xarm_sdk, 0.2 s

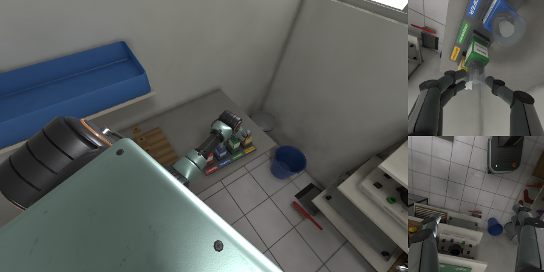R 375 -405 367, 0 0 -100, 0 100 0, 126, tips 0 -75 146, 12 74 147, -12 74 147. L 597 244 167, 47 3 -88, -9 100 -1, 33, tips 0 26 145, 12 -25 146, -12 -24 146. Base. Head 40 55. Camera 108 44 875, 44 37 -82, 64 -77 0
right.set_servo_cartesian([375.3, -404.7, 367.5, 179.9, -0.1, -180.0])
right.set_gripper_position(850)
right.move_thumb(0.0, -74.9, 145.6)
right.move_index(11.5, 73.7, 146.7)
right.move_middle(-11.5, 73.7, 146.7)
left.set_servo_cartesian([597.3, 243.5, 167.1, -179.3, 27.9, -174.8])
left.set_gripper_position(223)
left.move_thumb(0.0, 25.6, 145.0)
left.move_index(11.5, -24.6, 146.3)
left.move_middle(-11.5, -24.4, 146.2)
base.move(0.0, 0.0, 0.0)
head.move(39.9, 55.1)

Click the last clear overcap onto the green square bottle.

right.set_servo_cartesian([375.4, -404.8, 367.4, 179.9, -0.1, -180.0])
right.move_index(11.5, 73.6, 146.8)
right.move_middle(-11.5, 73.6, 146.8)
left.set_servo_cartesian([592.2, 243.9, 175.1, -178.9, 28.2, -173.8])
left.set_gripper_position(269)
left.move_thumb(0.0, 29.6, 145.0)
left.move_index(11.5, -28.6, 146.3)
left.move_middle(-11.5, -28.4, 146.2)
head.move(39.8, 55.1)
